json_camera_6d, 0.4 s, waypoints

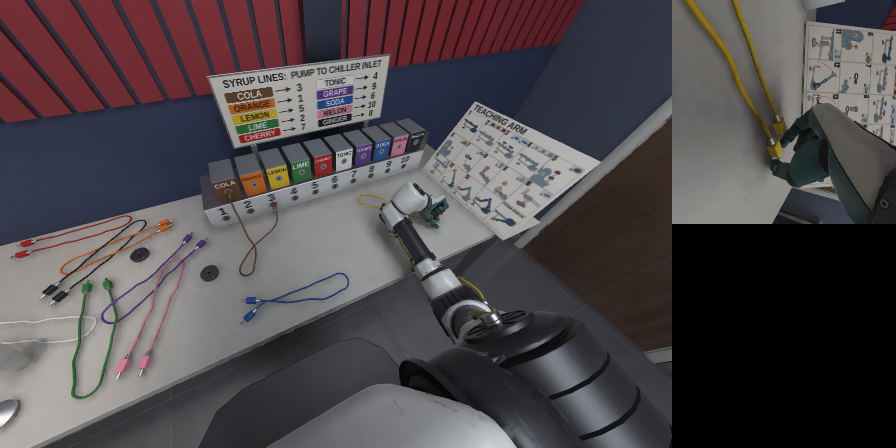R 349 -10 779, 59 69 43, 39 -70 60, 9, tips 15 29 125, 15 63 125, 7 44 74, -10 40 66, -21 39 59. Base. Head -25 48. Camera 600, 1 -65 -76
{"arm": {"position": [0.349, -0.010, 0.779], "rotation": [-0.709, 0.185, 0.681, 0.390, -0.702, 0.596], "gripper": 0.009, "thumb": [0.015, 0.029, 0.125], "index": [0.015, 0.063, 0.125], "middle": [0.007, 0.044, 0.074], "ring": [-0.010, 0.040, 0.066], "little": [-0.021, 0.039, 0.059]}, "base": [0.000, 0.000, 0.000], "head": [-0.436, 0.838]}

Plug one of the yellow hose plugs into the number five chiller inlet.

{"arm": {"position": [0.331, -0.013, 0.783], "rotation": [-0.690, 0.143, 0.709, 0.458, -0.673, 0.581], "gripper": 0.010, "thumb": [0.015, 0.029, 0.125], "index": [0.015, 0.063, 0.125], "middle": [0.006, 0.044, 0.073], "ring": [-0.010, 0.040, 0.066], "little": [-0.021, 0.039, 0.059]}, "base": [0.000, 0.000, 0.000], "head": [-0.436, 0.838]}
